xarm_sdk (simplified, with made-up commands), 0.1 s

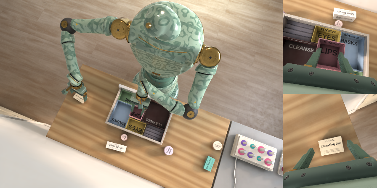R 462 -434 835, 34 -6 -94, -19 -98 -1, 98. L 437 -25 898, 57 0 -82, -1 -100 0, 51. Base. Camera 609 74 2094, -23 -9 -97, -35 94 -1
right.set_servo_cartesian([461.9, -433.7, 835.2, -179.7, -19.9, -11.4])
right.set_gripper_position(758)
left.set_servo_cartesian([437.2, -25.4, 898.2, -179.9, -34.8, -0.6])
left.set_gripper_position(396)
base.move(0.0, 0.0, 0.0)

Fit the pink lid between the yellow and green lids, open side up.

right.set_servo_cartesian([461.8, -433.5, 835.4, -179.7, -19.9, -11.3])
left.set_servo_cartesian([436.4, -25.0, 897.7, -179.9, -34.8, -0.6])
left.set_gripper_position(416)
base.move(0.0, -0.1, 0.0)
